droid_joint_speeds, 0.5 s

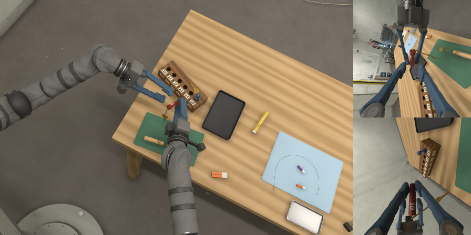R joints 68 34 -79 89 -149 27 133, 742 -22 195, 72 60 -35, -41 -5 -91, 16. L joints 46 17 -24 79 -125 74 -138, 716 37 218, 42 -82 -38, -40 21 -89, 36. Camera 270 -279 1286, 36 19 -91, 72 -68 14

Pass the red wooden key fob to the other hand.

[0.00, 0.00, 0.00, 0.00, 0.00, 0.00, 0.00, 1.00, 0.07, -0.09, -0.11, 0.04, -0.13, 0.09, 0.32, 0.71]
